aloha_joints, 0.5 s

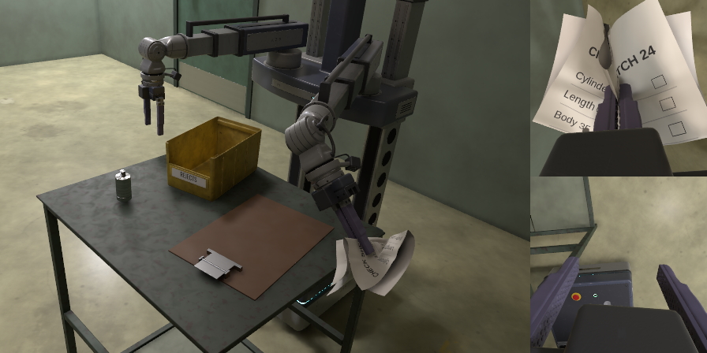R joints 3 79 79 0 -90 7, 609 -202 37, 0 0 -100, -17 -98 0, 80. L joints 24 162 176 -44 -73 -17, 728 640 110, 0 72 -69, 0 -69 -72, 2. Torso joints 566. Camera 1397 955 623, -67 -58 -47, -68 72 9
[0.414, 0.162, 0.176, -0.762, -1.271, -0.291, 0.02, 0.058, 0.079, 0.079, -0.001, -1.567, 0.118, 1.00, 0.566]

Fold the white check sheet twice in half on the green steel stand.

[0.438, 0.167, 0.181, -0.749, -1.260, -0.316, 0.00, 0.057, 0.079, 0.079, -0.001, -1.567, 0.118, 1.00, 0.566]
